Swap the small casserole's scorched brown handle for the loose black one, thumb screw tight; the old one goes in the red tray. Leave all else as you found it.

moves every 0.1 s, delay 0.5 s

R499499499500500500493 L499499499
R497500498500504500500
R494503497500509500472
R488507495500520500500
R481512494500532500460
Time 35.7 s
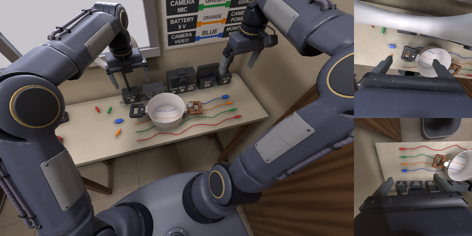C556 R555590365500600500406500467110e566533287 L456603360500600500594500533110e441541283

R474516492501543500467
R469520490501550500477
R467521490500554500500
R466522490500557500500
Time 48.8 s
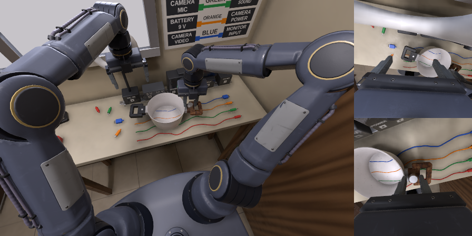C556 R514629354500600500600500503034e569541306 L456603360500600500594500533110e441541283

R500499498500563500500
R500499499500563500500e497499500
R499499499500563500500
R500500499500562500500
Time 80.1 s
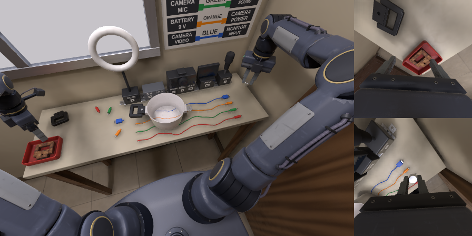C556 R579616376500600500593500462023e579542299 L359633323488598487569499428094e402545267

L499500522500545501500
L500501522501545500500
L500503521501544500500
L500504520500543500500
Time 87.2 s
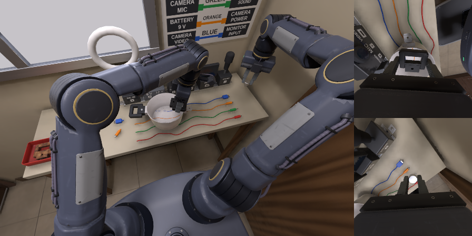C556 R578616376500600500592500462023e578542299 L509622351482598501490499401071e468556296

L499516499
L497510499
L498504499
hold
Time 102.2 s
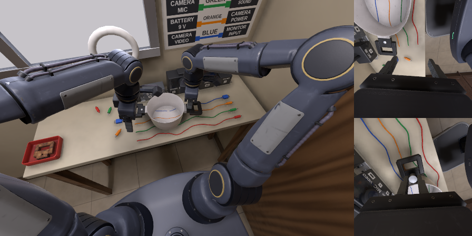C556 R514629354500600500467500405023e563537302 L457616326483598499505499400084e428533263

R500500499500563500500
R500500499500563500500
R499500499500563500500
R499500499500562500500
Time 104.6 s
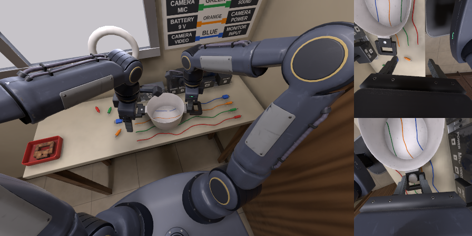C556 R514629354500600500485500599034e558534300 L457615326483598499505499400084e428533263

R500499499500438500500
R500499499500437499500
R500499499500438500500
R499500499500438500500e507504505
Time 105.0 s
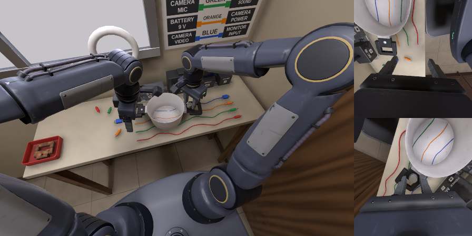C556 R514629354500600500414500551034e560535300 L457615326483598499505499400084e428533263

R500499499500437500500
R500499499500436500500
R500499499500437500500
R500500499501438500500
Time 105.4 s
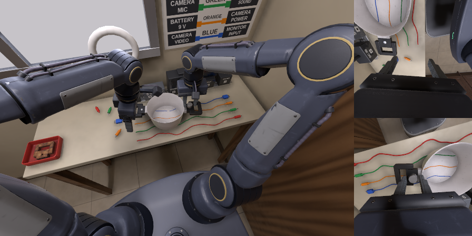C556 R514629354500600500406500467034e561536301 L457615326483598499505499400084e428533263

R500500499501437500500
R500499499500438500500
R500499499500438500500
R500499499500438500500
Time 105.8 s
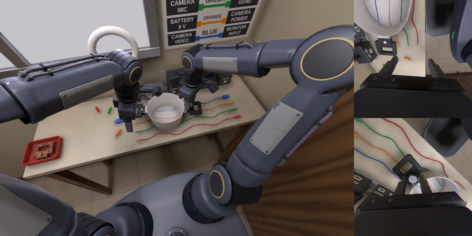C556 R514629354500600499466499406034e564537303 L457615326483598499505499400084e428533263

R500500499501438500500e508506506
R500499499501437500500
R500499499500441500466
R499499499500462500500
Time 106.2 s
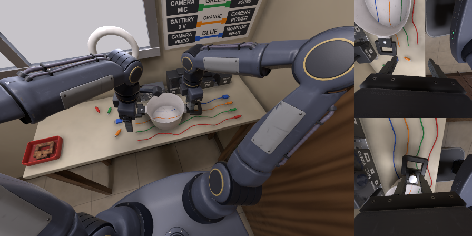C556 R514629354500600500551500414034e566538304 L457615326483598499505499400084e428533263

R500500499500485500500
hold
hold
hold
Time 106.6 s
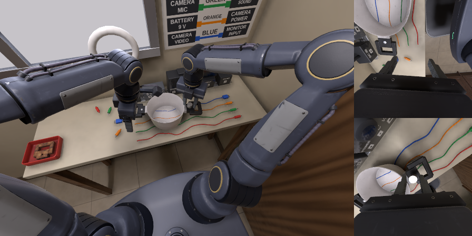C556 R514629354500600500599500485034e569541306 L457615326483598499505499400084e428533263

hold
hold
R500499499500525500500
R500499499500549500500
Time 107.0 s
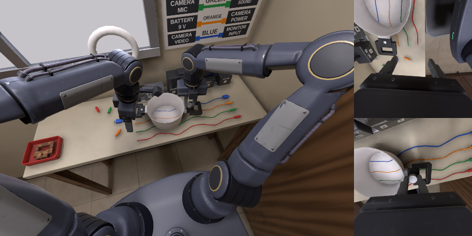C556 R514629354500600500600500508024e569541306 L457616326483598499505499400084e428533263

R500499499500561500500
R500499499500561500500
R500499499500563500500
R500499499500562500500
R500499499500562500500
R500499499500562500500
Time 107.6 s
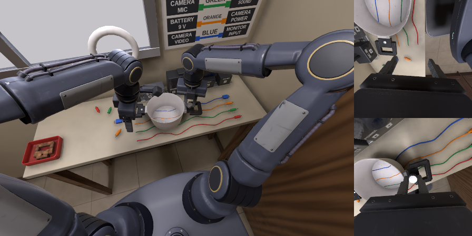C556 R514629354500600500594500465024e567539305 L457616326483598499505499400084e428533263

R500499499500562500500
R500499499500563500500
R500499499500563500500
R500499499500562500500e498499500
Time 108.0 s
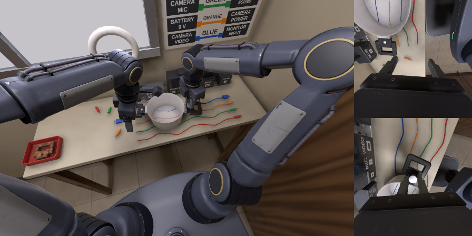C556 R514629354500600500532500405024e565538303 L457616326483598499505499400084e428533263

R500499499500563500500
R500499499500563500500
R500499499500563500500
R500499499500563500500
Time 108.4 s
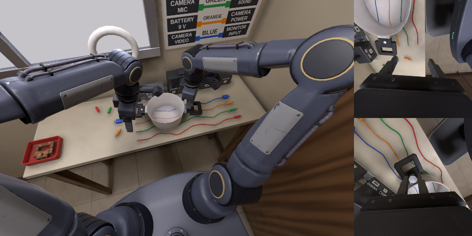C556 R514629354500600500448500414024e562536302 L457616326483598499505499400084e428533263

R500499499500562500500
R500499499500562500500
R500499499500563500500
R500499499500562500500
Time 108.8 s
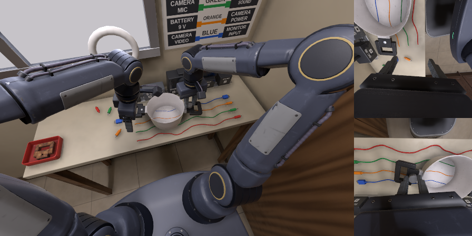C556 R514629354500600500401500486024e561536301 L457616326483598499505499400084e428533263

R500499499500563500500
R500499499500563500500
R500499499500563500500
R500499499500560500510
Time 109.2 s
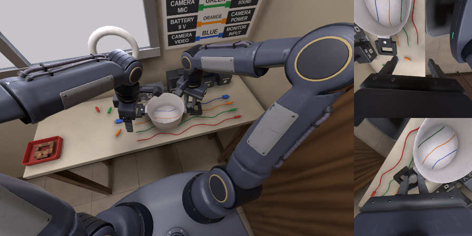C556 R514629354500600500426500567024e559535300 L457616326483598499505499400084e428533263

R500499499500538500500
hold
R500499499500503500500
R499500499500496500500
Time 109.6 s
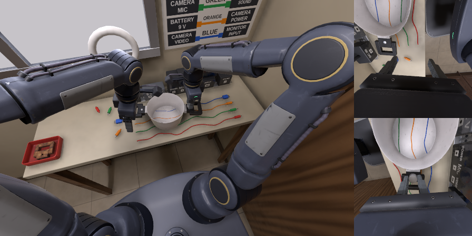C556 R514629354500600500505500600024e557534299 L457616326483598499505499400084e428533263

R499500499500475500500
R500500499501453500500
R501499499501441500500
R500499499500437500500e507504504
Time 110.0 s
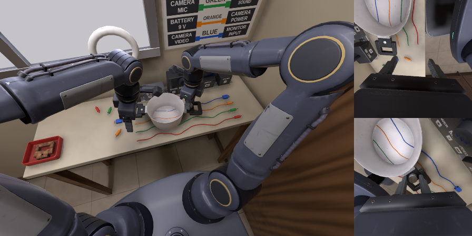C556 R514629354500600500548500588034e556533298 L457616326483598499505499400084e428533263

R499499499500437500500
R500499499500438500500
R500499499500438500500
R500499499500438500500
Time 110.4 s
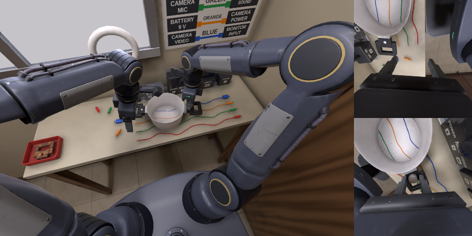C556 R514629354500600500508500600034e557534299 L457616326483598499505499400084e428533263

R500500499500438500500
R500500499500438500500
R500500499500437499500
R500499499501437500500
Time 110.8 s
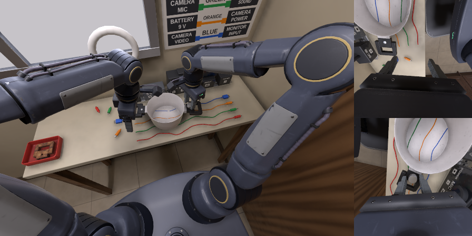C556 R514629354500600500427500568034e559535300 L457615326483598499505499400084e428533263

R500499499500438500500
R500499499500437500500
R500499499500436500500e507504505
R500499499501437500500
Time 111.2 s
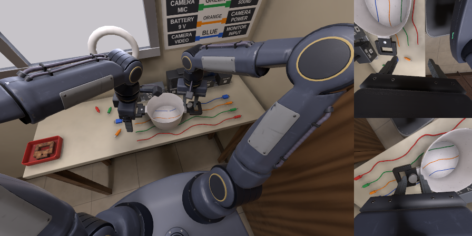C556 R514629354500600500401500488034e561536301 L457615326483598499505499400084e428533263

R500499499501439500500
R499499499500438500500
R500500499500437500500
R500500499500436500500
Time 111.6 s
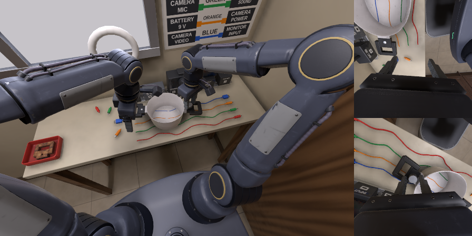C556 R514629354500600500447500415034e563537302 L457615326483598499505499400084e428533263

R500499498501437500500
R500499499501437500500
R500499499500439500500e509507507
R500500499500443499466
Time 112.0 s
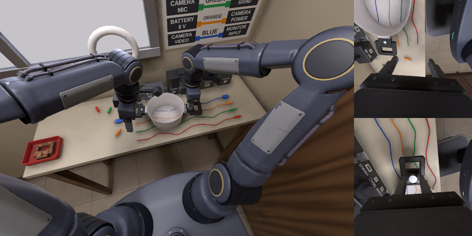C556 R514629354500600500531500405034e565538304 L457615326483598499505499400084e428533263

R500499499500462500500
R500499499500483500500
hold
hold
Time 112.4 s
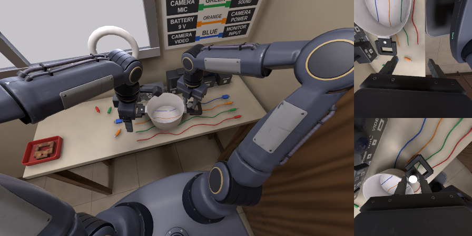C556 R514629354500600500593500463034e568540305 L457615326483598499505499400084e428533263

hold
hold
hold
R499500499501525500500
